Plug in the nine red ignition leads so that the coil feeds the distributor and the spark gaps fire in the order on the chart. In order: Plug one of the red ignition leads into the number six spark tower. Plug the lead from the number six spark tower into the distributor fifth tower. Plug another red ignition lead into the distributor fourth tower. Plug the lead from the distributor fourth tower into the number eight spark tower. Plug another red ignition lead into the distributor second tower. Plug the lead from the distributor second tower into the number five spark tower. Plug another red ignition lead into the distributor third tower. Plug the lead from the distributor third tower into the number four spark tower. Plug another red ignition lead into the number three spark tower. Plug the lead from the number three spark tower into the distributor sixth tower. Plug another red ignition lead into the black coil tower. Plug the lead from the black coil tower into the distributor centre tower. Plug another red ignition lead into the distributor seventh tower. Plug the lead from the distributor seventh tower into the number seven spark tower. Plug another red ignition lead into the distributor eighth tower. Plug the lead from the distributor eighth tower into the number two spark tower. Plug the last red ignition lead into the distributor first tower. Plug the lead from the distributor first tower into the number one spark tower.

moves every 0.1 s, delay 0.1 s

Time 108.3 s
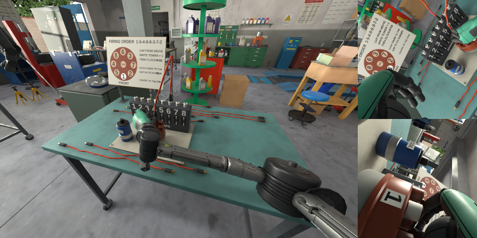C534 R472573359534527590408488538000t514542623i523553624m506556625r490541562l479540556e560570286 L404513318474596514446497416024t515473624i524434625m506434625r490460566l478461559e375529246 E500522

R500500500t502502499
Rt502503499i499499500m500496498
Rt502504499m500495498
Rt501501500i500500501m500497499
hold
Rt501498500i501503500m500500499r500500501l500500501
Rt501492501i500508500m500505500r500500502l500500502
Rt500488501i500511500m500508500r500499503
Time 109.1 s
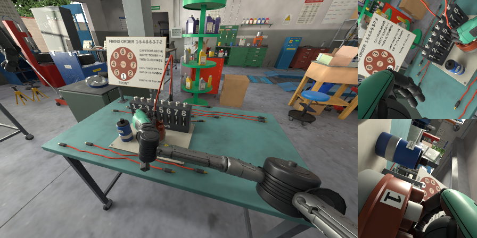C534 R472573359534527590408488538000t515542623i523553625m506556625r490541562l479540556e560570286 L404513318474596514446497416024t515473624i524434625m506434625r490460566l478461559e375529246 E500522

Rt500489502i500509501m500508501r500500502l500500502
Rr500500502
hold
Rt500499500i501502501l501499501
R501499501500500499500
R504496507497501493500
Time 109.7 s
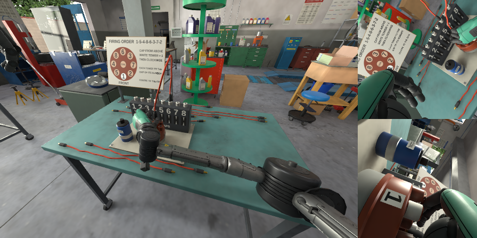C534 R472573359534527590408488538021t515529625i523564625m506565626r490540566l478540559e560570286 L404513318474596514446497416024t515473624i524434625m506434625r490460566l478461559e375529246 E500522

R506493513495502488500i500501500
R504494510497501491500
Ri500500499
Ri500499500
Ri500499500
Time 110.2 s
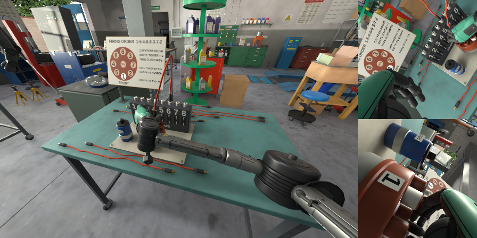C534 R474571362538526589408501539022t515529625i524565626m506565626r490540566l479539560e558566288 L404514318474596514446497416024t515473624i524434625m506434625r490460566l478461559e375529246 E500522

R500499499t500503500i500497500m500497500
R499497497t500505500i500494500m500495500
R497494496500499501500t500505500i500494500m500494500
Rt500505500i500494500m500494500
R499497498t500500499i499500500m500494500
R500499499t500503499i499497499m500498499
